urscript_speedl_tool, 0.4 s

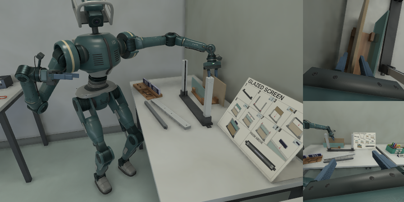R -372 272 873, 98 14 11, 14 -25 -96, 110. L 409 477 1321, 5 94 -35, -99 0 -13, 36. Base. Camera 608, -2 43 90, 100 5 0

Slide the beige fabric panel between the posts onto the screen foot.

speedl(in_tool([0.000, 0.000, 0.000, 0.00, 0.00, 0.00]), a=5) # right
rq_move(0) # right
speedl(in_tool([0.000, 0.000, 0.000, 0.00, 0.00, 0.00]), a=5) # left
rq_move(255) # left
set_base([0.000, 0.000, 0.000])
